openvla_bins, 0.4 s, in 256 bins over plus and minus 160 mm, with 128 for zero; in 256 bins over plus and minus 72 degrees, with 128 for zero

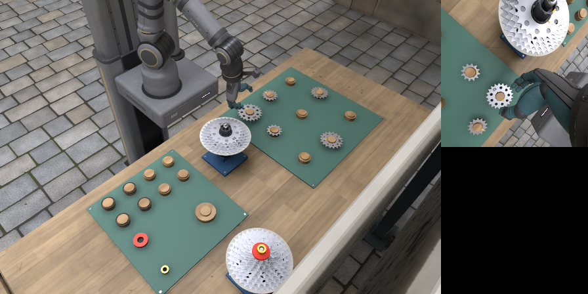R 82 -164 1145, 56 8 82, -53 79 29, 48, tips 13 9 104, 18 69 105, 3 69 105. Base. Camera 892, 1 -64 -77

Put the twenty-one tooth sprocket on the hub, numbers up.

129 144 148 131 131 125 152 128 128 128 128 128 128 128 128 128 128 128 128
